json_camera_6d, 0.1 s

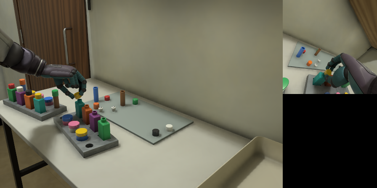R -225 -3 882, 35 82 44, 90 -43 10, 16, tips 15 31 124, 24 61 126, 6 62 125, -10 43 56, -22 42 51. Base. Camera 430, 1 -93 -37
{"arm": {"position": [-0.225, -0.003, 0.882], "rotation": [-0.273, -0.364, 0.890, 0.896, -0.434, 0.098], "gripper": 0.016, "thumb": [0.015, 0.031, 0.124], "index": [0.024, 0.061, 0.126], "middle": [0.006, 0.062, 0.125], "ring": [-0.010, 0.043, 0.056], "little": [-0.022, 0.042, 0.051]}, "base": [0.000, 0.000, 0.000]}

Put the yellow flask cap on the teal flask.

{"arm": {"position": [-0.224, 0.004, 0.885], "rotation": [-0.265, -0.364, 0.893, 0.898, -0.431, 0.091], "gripper": 0.000, "thumb": [0.016, 0.041, 0.121], "index": [0.023, 0.055, 0.123], "middle": [0.006, 0.058, 0.123], "ring": [-0.011, 0.042, 0.056], "little": [-0.021, 0.042, 0.051]}, "base": [0.000, 0.000, 0.000]}
